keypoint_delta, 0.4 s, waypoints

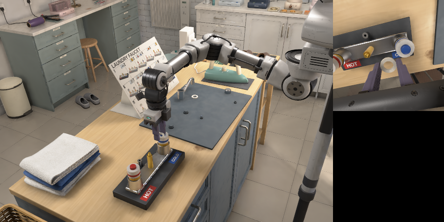R -59 670 896, 2 100 1, 48 -2 88, 32. Base. Camera 838, -3 54 84, 100 5 0

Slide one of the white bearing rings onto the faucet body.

R460537459514498527483500470 B500500500
